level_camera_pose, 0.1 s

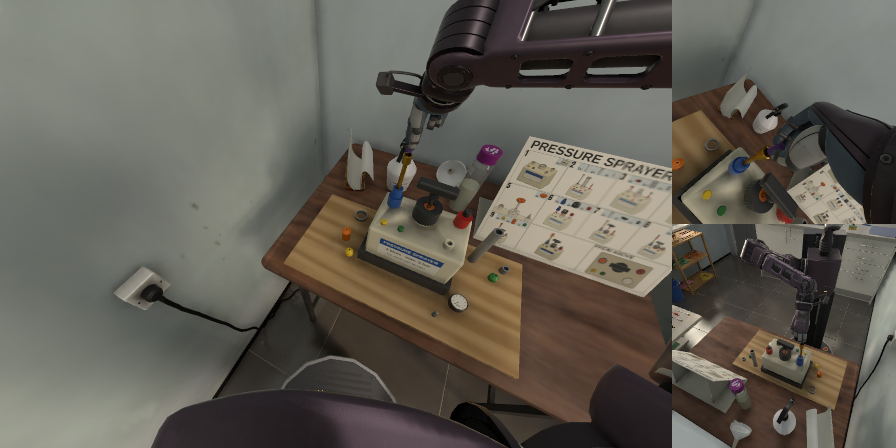R 146 260 390, 0 100 0, 25 0 97, 5, tips 12 29 104, 20 46 105, 5 47 106, -9 35 50, -18 34 45. Base. Camera 602, 0 80 60, 100 0 0
R537565347500600500525500597005t500500500i500500500m500500500r500500500l500500500 B500500500

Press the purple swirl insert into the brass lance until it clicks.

R536566348500600500525500597000t500506498i499497500m500497499
